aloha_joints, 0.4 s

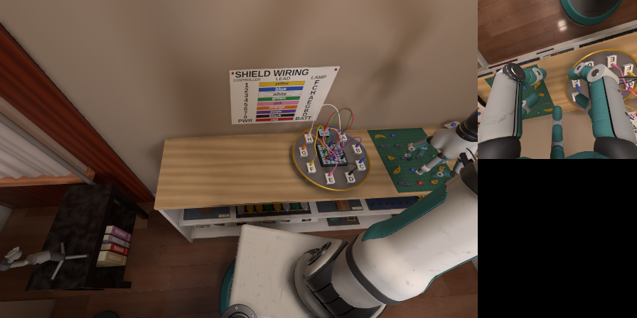R joints 40 19 103 0 58 -73, 452 -335 286, 0 0 -100, 84 54 0, 66, tips 0 -41 147, 39 -13 147, 24 33 147, -24 33 147, -39 -13 147. Torso joints 732. Base. Camera 10 196 865, 53 9 -85, 16 -99 0
[0.706, 0.331, 1.800, -0.002, 1.011, -1.276, 0.42, 0.000, -0.041, 0.147, 0.039, -0.013, 0.147, 0.024, 0.033, 0.147, -0.024, 0.033, 0.147, -0.039, -0.013, 0.147, 0.732, 0.000, 0.000, 0.000]

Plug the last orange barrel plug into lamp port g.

done
